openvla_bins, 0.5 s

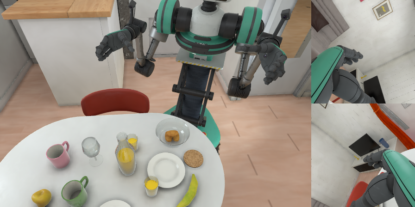R -145 -190 717, 18 76 -63, -98 13 -13, 96, tips 15 -12 123, 21 106 124, 4 106 125, -13 107 122, -28 104 102. L 275 -124 547, -89 19 -42, -43 -67 61, 96, tips 15 12 123, 21 -106 124, 4 -106 125, -13 -107 122, -28 -104 102. Camera 1546, 0 -71 -70

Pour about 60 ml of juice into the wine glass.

119 203 170 170 112 128 255 128 128 128 128 128 128 128 128 128 128 128 128 128 128 128 128 128 128 128 128 128 255 128 128 128 128 128 128 128 128 128 128 128 128 128 128 128
